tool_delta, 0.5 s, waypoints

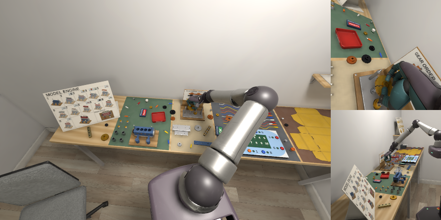R 201 782 657, -2 100 2, -65 -3 76, 7, tips 18 31 107, 19 61 108, 6 45 63, -10 41 57, -21 41 52. Base. Camera 879, 0 78 63, 100 0 0

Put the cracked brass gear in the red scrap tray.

R582558468500500486493t501509495i502488493m500500499r499500500l500500500 B500500500
